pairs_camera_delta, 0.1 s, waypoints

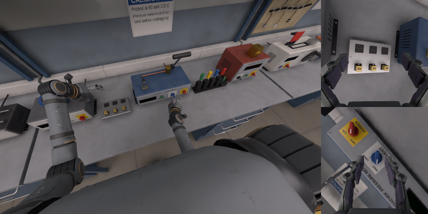R 101 -61 772, 7 -61 79, -63 58 51, 46. L -388 -78 647, 15 -4 99, 84 -52 -15, 106. Camera 697, 0 -52 -85

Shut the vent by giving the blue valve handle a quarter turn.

R: position x=+3 y=+4 z=-9 rotation rx=-0.2 ry=-0.8 rz=+0.2 | L: position x=+0 y=+0 z=+0 rotation rx=+0.1 ry=-0.1 rz=+0.0
